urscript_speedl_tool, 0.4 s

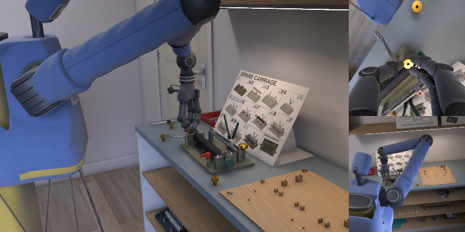R 34 502 1457, 0 100 1, 50 -1 86, 12, tips 0 -18 176, 15 17 178, -15 17 178. Base. Camera 597, -1 30 95, 100 5 0

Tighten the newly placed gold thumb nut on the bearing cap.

speedl(in_tool([0.001, 0.002, 0.002, 0.00, 0.00, 0.91]), a=5)
rq_move(255)
set_thumb([0.000, 0.000, -0.001])
set_index([0.000, 0.005, 0.000])
set_middle([0.000, -0.001, -0.001])
set_base([0.000, 0.000, 0.000])
